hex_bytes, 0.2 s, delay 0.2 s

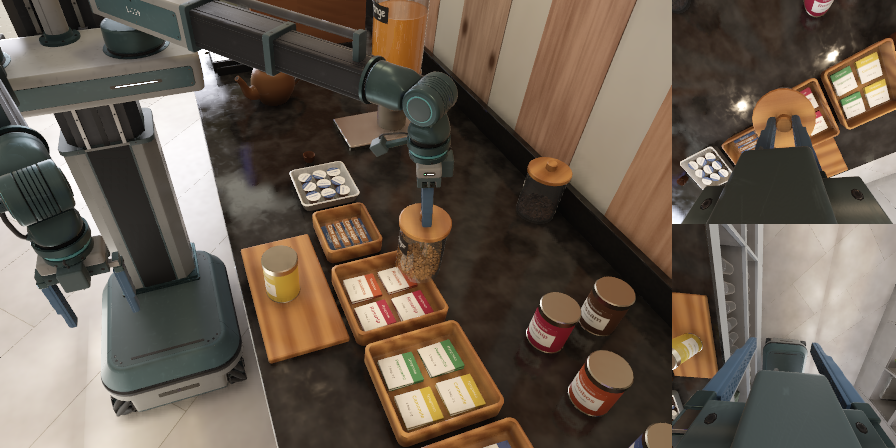R -359 617 447, 0 100 0, -95 0 -31, 80. L 165 616 662, 10 99 0, -8 1 -100, 23. Camera 828, 0 70 72, 100 0 0

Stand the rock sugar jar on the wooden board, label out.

8008008008008008000005AB9167BF81C80971AFF6
